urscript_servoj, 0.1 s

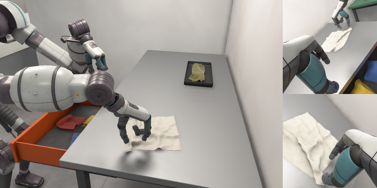R joints 107 37 -74 53 86 -56 -15, 999 -319 916, -2 -1 -100, 89 46 -2, 28, tips 22 25 153, 22 91 155, 9 55 92. L joints 73 17 -31 117 32 -97 22, 723 -3 1015, 12 -7 -99, -89 44 -14, 38, tips 21 -18 153, 21 -98 155, 9 -54 93. Torso joints 416. Base. Camera 1188 -982 1435, -22 87 -44, 97 24 0
servoj([1.8662, 0.6372, -1.2956, 0.9213, 1.5037, -0.9771, -0.2644]) # right
rq_move(196) # right
set_thumb([0.022, 0.025, 0.153]) # right
set_index([0.022, 0.091, 0.155]) # right
set_middle([0.009, 0.055, 0.092]) # right
servoj([1.2683, 0.2985, -0.5401, 2.0466, 0.5502, -1.6963, 0.3769]) # left
rq_move(175) # left
set_thumb([0.021, -0.018, 0.153]) # left
set_index([0.021, -0.098, 0.155]) # left
set_middle([0.009, -0.054, 0.093]) # left
set_torso([0.416])
set_base([0.000, 0.000, 0.0000])

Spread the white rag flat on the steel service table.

servoj([1.8523, 0.6325, -1.2911, 0.9155, 1.5048, -0.9677, -0.2793]) # right
rq_move(192) # right
set_thumb([0.022, 0.024, 0.153]) # right
rq_move(174) # left
set_index([0.021, -0.097, 0.155]) # left
set_middle([0.009, -0.055, 0.093]) # left
set_base([0.000, 0.000, -0.0001])
